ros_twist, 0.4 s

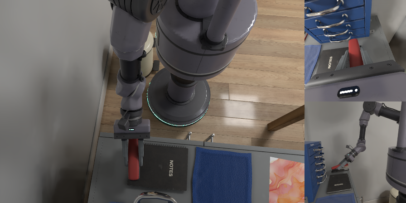R 200 526 86, -8 77 -63, 99 11 0, 35. Camera 138 595 879, 2 -34 -94, -100 -9 1

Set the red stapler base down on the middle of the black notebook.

twist: {linear: {x: -0.169, y: 0.011, z: -0.027}, angular: {x: 0.00, y: 0.00, z: 0.30}}
gripper: {position: 0.000}
